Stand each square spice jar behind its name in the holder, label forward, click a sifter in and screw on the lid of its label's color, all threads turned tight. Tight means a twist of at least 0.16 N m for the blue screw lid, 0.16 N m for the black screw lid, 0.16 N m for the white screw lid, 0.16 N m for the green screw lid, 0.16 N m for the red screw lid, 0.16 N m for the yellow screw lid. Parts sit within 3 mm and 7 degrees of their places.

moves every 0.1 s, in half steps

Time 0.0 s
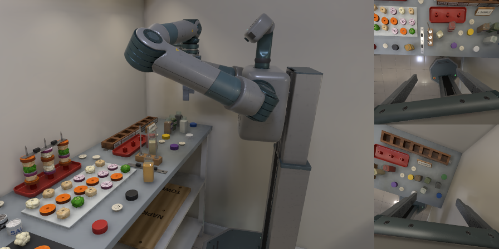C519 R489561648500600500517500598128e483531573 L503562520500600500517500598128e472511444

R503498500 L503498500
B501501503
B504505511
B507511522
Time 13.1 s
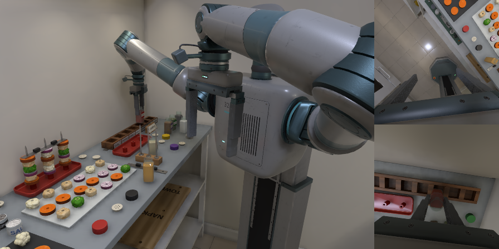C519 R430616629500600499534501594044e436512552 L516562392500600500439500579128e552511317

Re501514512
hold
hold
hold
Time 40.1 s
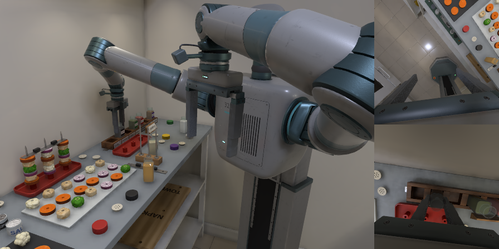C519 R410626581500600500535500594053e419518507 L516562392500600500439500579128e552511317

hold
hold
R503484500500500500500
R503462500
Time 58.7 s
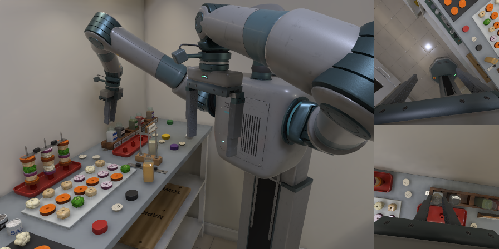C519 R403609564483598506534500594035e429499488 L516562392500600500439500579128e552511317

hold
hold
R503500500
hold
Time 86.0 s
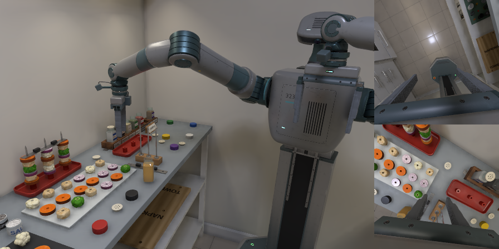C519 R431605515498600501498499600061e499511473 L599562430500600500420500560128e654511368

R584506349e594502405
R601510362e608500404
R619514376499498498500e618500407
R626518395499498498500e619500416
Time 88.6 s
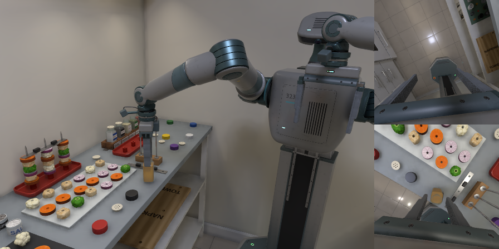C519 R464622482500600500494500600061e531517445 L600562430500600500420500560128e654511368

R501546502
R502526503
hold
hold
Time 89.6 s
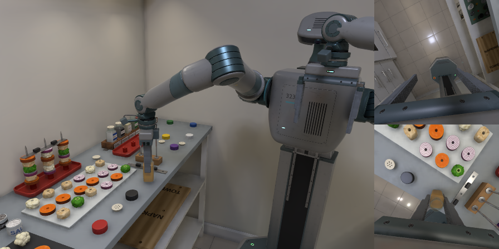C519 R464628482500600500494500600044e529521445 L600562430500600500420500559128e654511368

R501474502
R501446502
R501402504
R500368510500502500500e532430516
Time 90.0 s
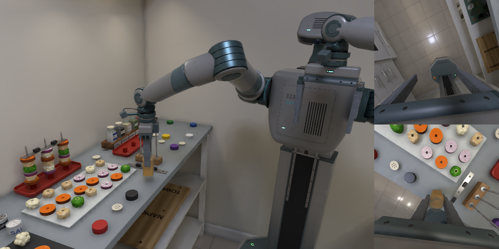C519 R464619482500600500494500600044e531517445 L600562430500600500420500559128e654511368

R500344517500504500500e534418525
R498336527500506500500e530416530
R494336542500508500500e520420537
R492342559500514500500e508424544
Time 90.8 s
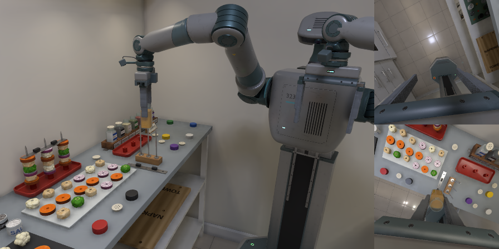C519 R460577504500600500514500599044e532493459 L600562430500600500420500559128e654511368

R472486666500552500500e405486574
R472494669500556500500e400494580
R473496670502560499500e398502584
R473498670502564499500e400508590
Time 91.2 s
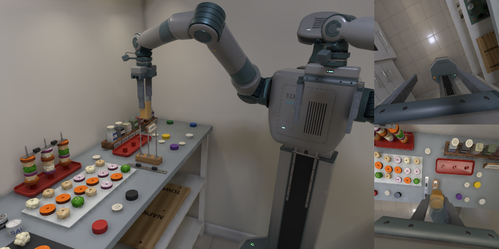C519 R456576527500600499540501592044e517491472 L599562430500600500420500559128e654511368

R476498671503566500500e401514594
R473498670501568502500e403518600
R476498671501568502500e405522606
R474498669501570502500e408528614
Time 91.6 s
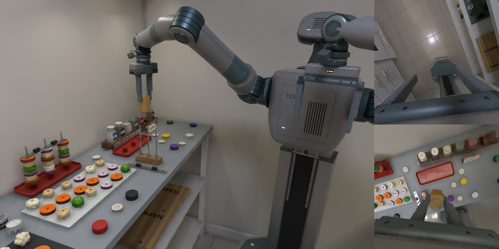C519 R450576557500600500574500567044e501493488 L599562430500600500420500560128e654511368

R474498669501570502500e416530621
R474498669501568502500e422534626
R474498669501568502500e430536633
R474498669501566502500e436540638
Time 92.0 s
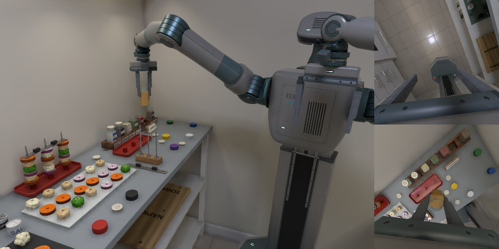C519 R445576584500600500594500535044e488497509 L599562430500600500420500559128e654511368

R474498669501566502500e444542645
R474496669501564502500e453546650
R474496669501560502500e465548656
R476500668501558502500e474552662
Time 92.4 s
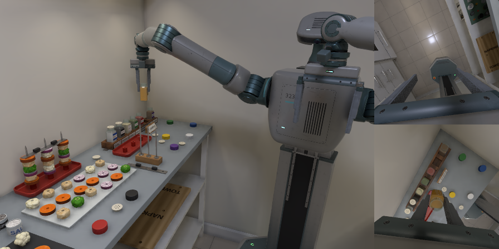C519 R440576611500600500600500501044e479504533 L599562430500600500420500560128e655511368

R478510667501554502500e484556669
R476526661501550502500e493564668
R480562643501540502500e497576650
R482596619501532502500e499584626
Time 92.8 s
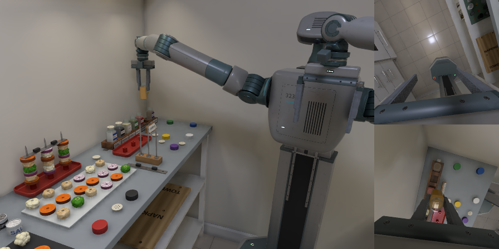C519 R436582636501600499597499474044e477514560 L600562431500600500420500559128e655511368

R486628588501522502500e496590591
R491644562501514502500e494584565
R495642536501508502500e493572540
R498630521
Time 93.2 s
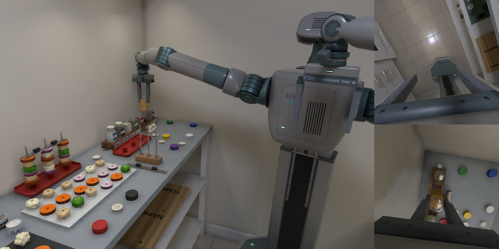C519 R434604646501600500594499466044e477527572 L599562430500600500420500559128e655511368

R500602510
R502574506
R504542502
hold
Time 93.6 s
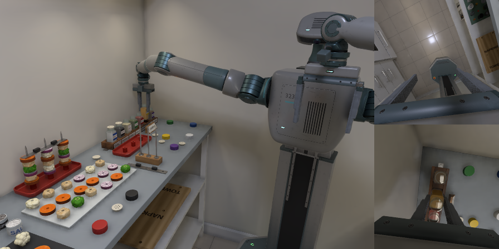C519 R434617647500600500594500466044e476534575 L599562430500600500420500559128e655511368

hold
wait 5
R504496499
hold
hold
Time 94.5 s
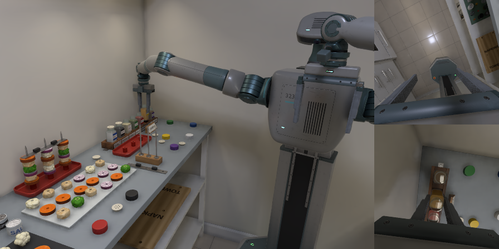C519 R434617647500600500594500466044e476534574 L599562430500600500420500560128e655511368

hold
R504510499
R504524499500502500500
R504538499
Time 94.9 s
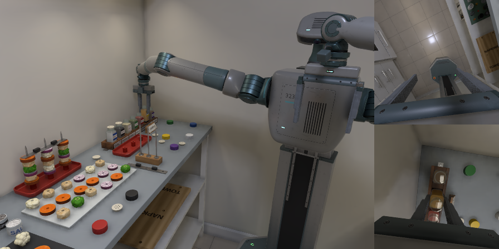C519 R434620646500600500594500466044e476534574 L599562430500600500420500559128e655511368

R503542500
R503536500
R503526500
R503514500
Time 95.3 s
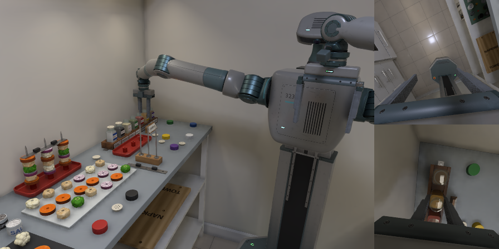C519 R434626646501600500594500465044e475537575 L599562430500600500420500560128e655511368

hold
hold
hold
R503498500500500500510
R503498500500500500509
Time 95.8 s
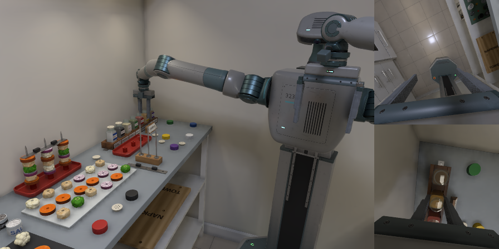C519 R434626646500600500594500465044e475538575 L599562430500600500420500559128e655511368

hold
hold
R504494499
R504474499
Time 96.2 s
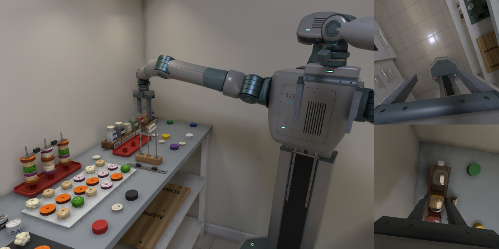C519 R434626646500600500594500465053e475538575 L599562430500600500420500559128e655511368

R503450500e503478498
R503416498
R507396492500498500500
R518398471500490500500
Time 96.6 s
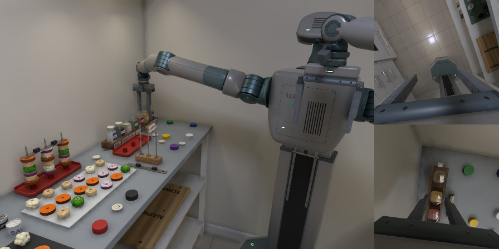C519 R434614646500600500594500466053e476533574 L599562430500600500420500559128e655511368

R531418444500482500500
R547456412498468501500e491428394
R559492386500456500500e492426376
R568522371500446500500e498428371
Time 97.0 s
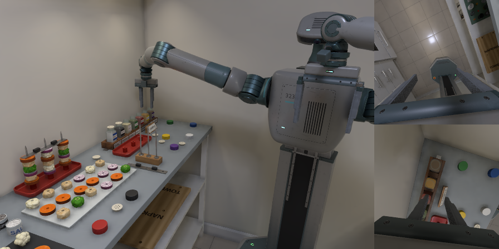C519 R441607632499600500598501483053e474522559 L599562430500600500420500559128e655511368

R572538366499440498497e505436376
R574546365500438497500e509444386
R574550365500438497500e515450396
R572554366500444497500e518454404
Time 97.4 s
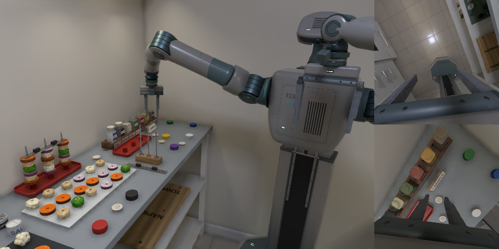C519 R452615611499600501599501516050e476511540 L599562430500600500420500560128e655511368

R572556366499452498500
R569560368499466498500
R568562374
R560564390e511490442
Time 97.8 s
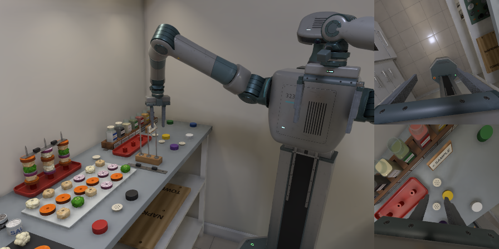C519 R461623593499600500594501533050e479505527 L600562430500600500420500559128e654511368

R552562409
R538556437
R524546462
R513528480
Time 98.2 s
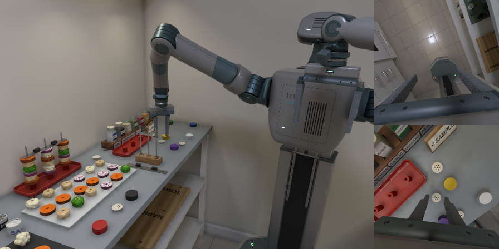C519 R468634581500600500594500534050e480505522 L599562430500600500420500559128e654511368

R507514492
hold
hold
hold
hold
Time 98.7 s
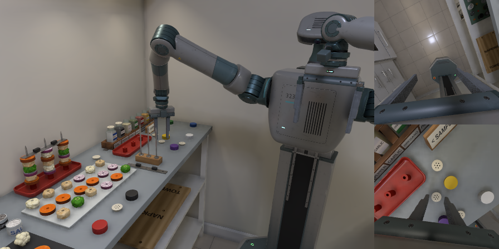C519 R468635580500600500594500534050e479506522 L599562430500600500420500559128e654511368

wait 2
R503510500
R501520502
R501528502
R501524502
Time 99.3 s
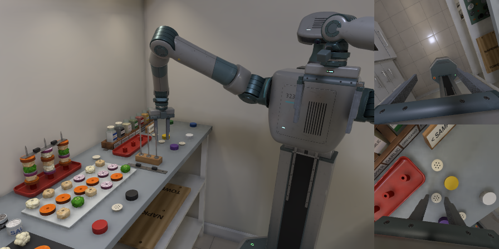C519 R468638580500600500594500534050e478508524 L599562430500600500420500559128e654511368

R502516499
hold
hold
R503498500500500500483
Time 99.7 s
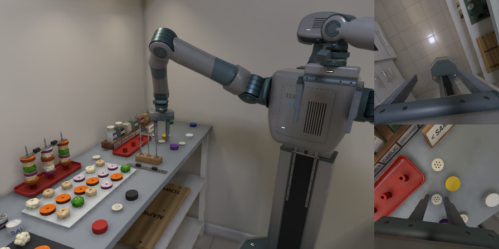C519 R468640580500600500594500534050e478509524 L599562430500600500420500559128e654511368

hold
hold
R503498500500500500495
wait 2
R501478504500498500500
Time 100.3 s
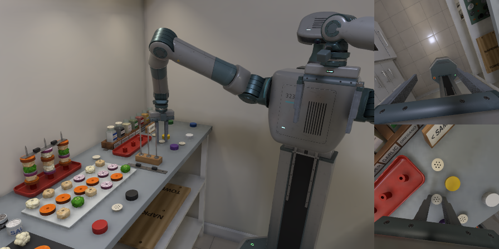C519 R468640580500600500594500534035e477509524 L599562430500600500420500559128e654511368

R494456512500494500500
R478430531500484500500e515472496
R461412552500472500500
R444408575500454500500
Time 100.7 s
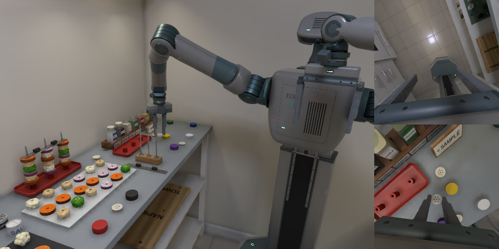C519 R464629585500600500590500543035e479506524 L600562430500600500420500560128e654511368

R432410593500438500500
R424420605500426500500
R418428611501418502500e500496590
R416434615501416502500e500502603
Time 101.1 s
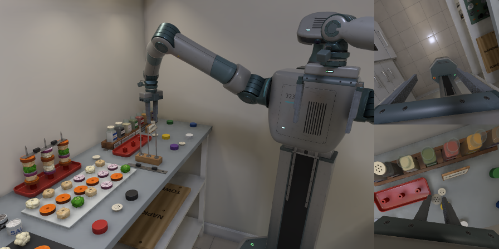C519 R451617601501600500566500575035e479504534 L599562430500600500420500560128e654511368

R415440616501422502500e499514608
R414446619501438502500e494530609
R416454615501456502500e492546609
R422470606501474502500e491558602
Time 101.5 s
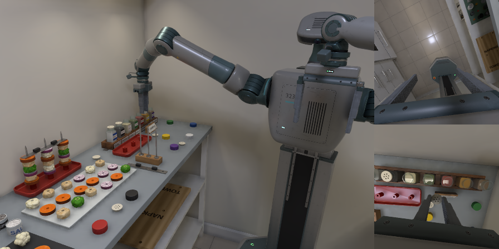C519 R437609619501600500538500593035e479507552 L599562430500600500420500559128e655511368

R431488592
R452506566
R470520540
R487518520
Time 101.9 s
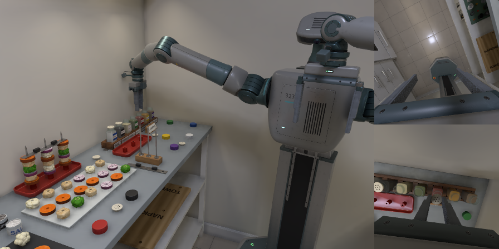C519 R429610630501600500534500594035e477517564 L599562431500600500420500559128e655511368

hold
hold
hold
hold
R503508500
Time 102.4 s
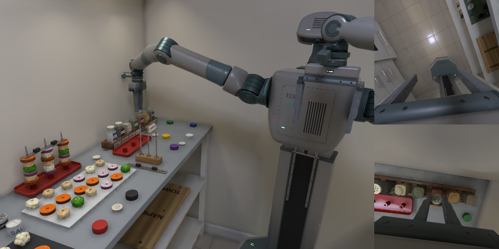C519 R428611630500600500534500594035e477518565 L599562430500600500420500560128e655511368

R503516500
R503520500
R503518500
R503512500
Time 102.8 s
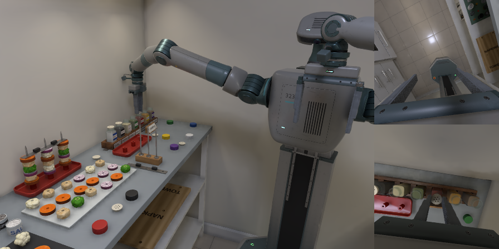C519 R428614630500600500534500594035e477520566 L599562430500600500420500560128e655511368

R503506500500500500510
R503500500500500500508
hold
hold
R504496502
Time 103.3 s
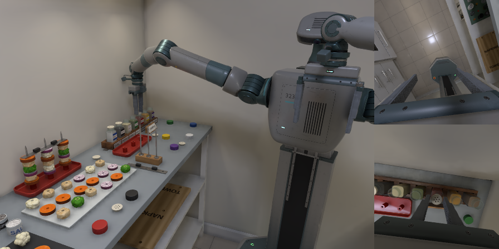C519 R428615630500600500534500594043e477521566 L599562430500600500420500559128e655511368

R504486502
R506478501
R503478500
hold
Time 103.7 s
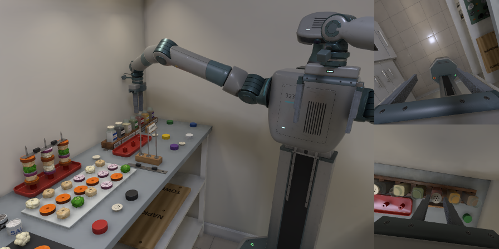C519 R428613630500600500534500594043e477520565 L599562430500600500420500560128e655511368

R503492500
hold
R503496500500500500477
hold
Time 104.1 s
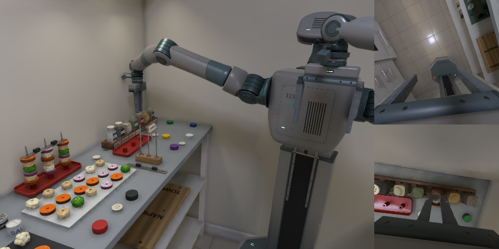C519 R428612630500600500534500594020e477519565 L599562430500600500420500559128e655511368

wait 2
R503498500
R503506500
R503514500e500504507
R504522499e500506507
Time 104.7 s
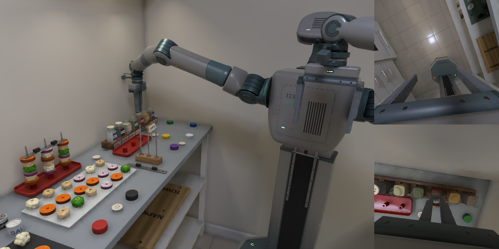C519 R428613630501600500534500594020e477520566 L599562430500600500420500559128e655511368

R504526499e499510506
R503528500
R503534500
R503536500
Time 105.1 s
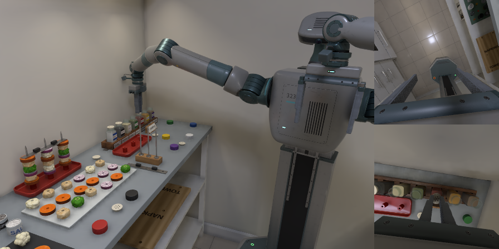C519 R428614630500600501534499594020e477520566 L600562430500600500420500560128e654511368

hold
hold
hold
R504502485497500500500
R505474464
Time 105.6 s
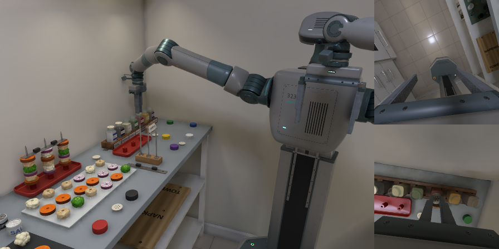C519 R428614630500600501534499594020e477520566 L600562430500600500420500560128e654511368

R507462422
R511460384e505432396
R515468354e506432375
R517480340e509440368
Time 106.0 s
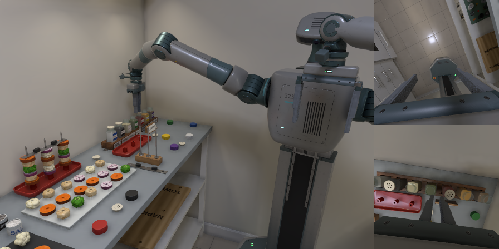C519 R428610618500600500534500594020e477511552 L599562431501600500420501559128e655511368

R514494335e510456367
R509504336499500498506e513468370
R506510335e516478371
R508512334499500498505e521482372
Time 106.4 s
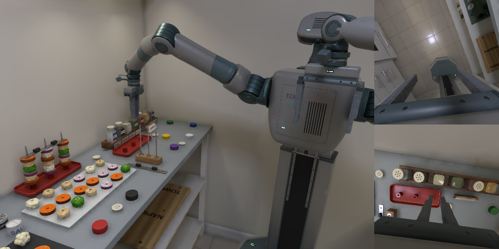C519 R430610589500600500534500594026e480504531 L599562430500600500420500560128e654511368

R511512334
R510512333498500501506
R509514336
R506516335497500500506e532506383
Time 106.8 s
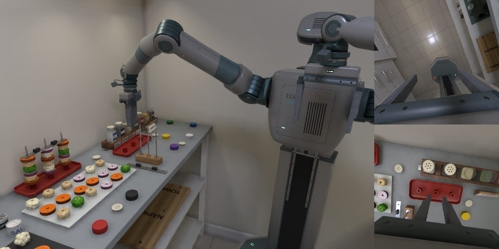C519 R431612562499600501534500594037e484502510 L600562430500600500420500559128e655511368

R508518337499500498500e536510385
R508518337499502498505e539514388
R509516336e543518388
R511516334e546524391
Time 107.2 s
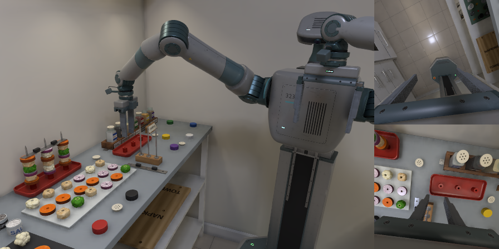C519 R432615540500600501535500594048e490504492 L599562430500600500420500560128e654511368

R511516334e549526396
R514518335e552530399
R514518335e554532405
R515518336498498501503e556534408
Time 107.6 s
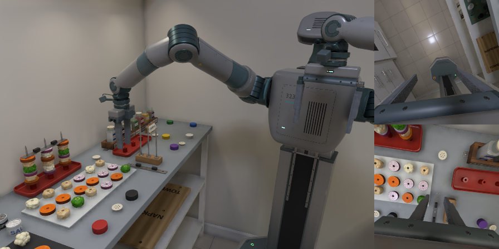C519 R433618513500600501535499594048e499508476 L599562430500600500420500560128e654511368

R516518335e555538414
R519516336e556540418
R521516334e555542424
R522516336e553546428
